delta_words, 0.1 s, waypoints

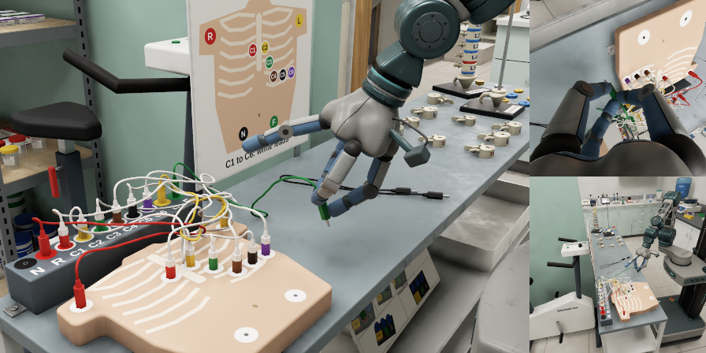R 79 325 717, -44 89 9, -87 -45 19, 128, tips 0 -28 162, 10 0 154, 0 119 142, -10 0 154. Base. Camera 459, 0 39 92, 100 0 0

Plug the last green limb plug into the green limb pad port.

R left 30 up 6 near 90 tipaway 2 ccw 8 tipleft 17 close 1t500501500i490500494r510500494 B500500500
